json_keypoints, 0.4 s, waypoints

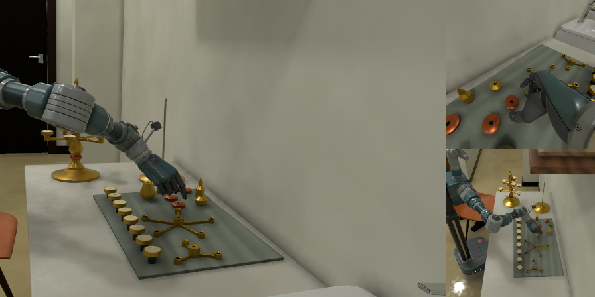R 472 -518 61, 51 -6 -86, -13 -99 -1, 43, tips 15 7 125, 15 86 126, 6 43 74, -10 40 66, -22 40 59. Base. Camera -601 -1403 495, 81 55 -20, 57 -82 7
{"arm": {"points": [411.3, -511.0, 164.3, 476.1, -487.2, 61.3, 467.9, -549.5, 60.8], "thumb": [15.0, 6.7, 124.6], "index": [15.3, 85.9, 125.7], "middle": [6.5, 43.2, 73.8], "ring": [-10.0, 40.2, 66.0], "little": [-21.9, 39.6, 59.3]}, "base": [0.0, 0.0, 0.000]}

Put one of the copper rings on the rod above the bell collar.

{"arm": {"points": [424.5, -512.4, 138.5, 488.3, -491.1, 35.2, 481.3, -547.3, 34.8], "thumb": [15.0, 10.3, 124.6], "index": [15.3, 81.9, 125.7], "middle": [6.5, 43.2, 73.9], "ring": [-10.1, 40.2, 65.8], "little": [-21.7, 39.6, 59.3]}}
